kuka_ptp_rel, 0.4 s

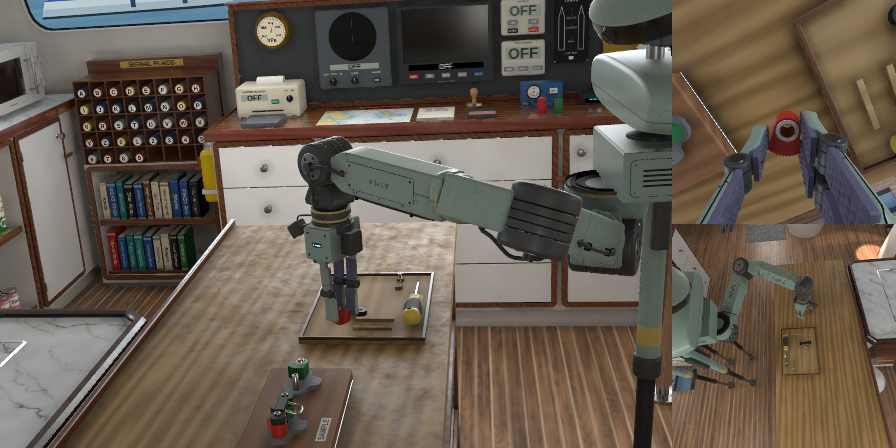R joints -67 112 78 106 65 95 -8, 673 77 97, 0 0 -100, -56 -83 0, 26. Torso joints 619. Base. Camera 584 1419 685, 6 -95 -31, -100 -4 -7

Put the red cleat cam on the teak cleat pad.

PTP_REL {A1 -0.62, A2 -0.59, A3 1.04, A4 -3.86, A5 0.70, A6 0.71, A7 -32.68}
GRIP(1.0)
